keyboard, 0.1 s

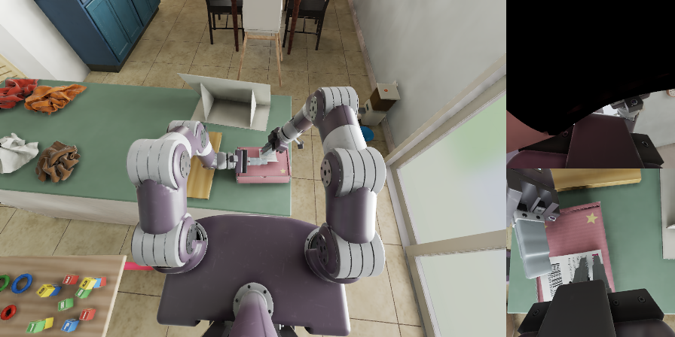R 57 749 487, -54 84 -1, -2 -1 100, 12. L 46 718 415, 99 13 6, 3 -58 81, 0. Base. Head 3 62. Camera 842, 0 88 47, 100 0 0

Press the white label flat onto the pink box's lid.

-
